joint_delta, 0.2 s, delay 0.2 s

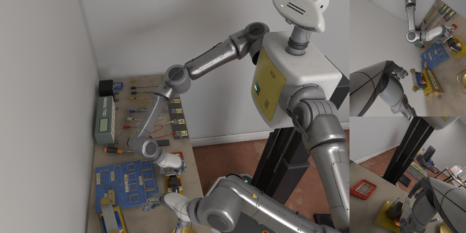R joints 74 5 -93 43 -59 86 52, 507 109 97, 0 0 -100, -99 12 0, 39, tips 13 13 129, 17 88 130, 7 49 68, -11 46 60. L joints 6 77 1 126 75 -53 -30, 579 434 341, 47 18 -87, -50 86 -9, 104, tips 9 10 133, 25 -112 135, 6 -113 135, -11 -113 131. Torso joints 916. Base. Camera 592 756 1109, -10 -70 -71, -99 14 0

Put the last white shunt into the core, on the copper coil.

R495509506510500491489485t500510498i501490499m500500500r500499501 L500500500500500500500500t500500500i500500500m500500500r500500500 B500500500
